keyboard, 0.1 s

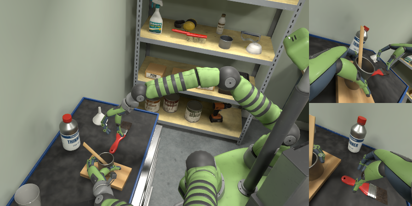R -104 934 864, 2 98 -21, -96 7 27, 53, tips 14 7 146, 23 74 144, 6 75 143. L -116 959 703, 32 47 82, 91 8 -40, 77, tips 15 9 143, 23 -82 144, 6 -85 144. Camera 1025, 6 65 76, 100 -9 0

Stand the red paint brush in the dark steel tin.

R> d3 f11 w4 i3 L> x15
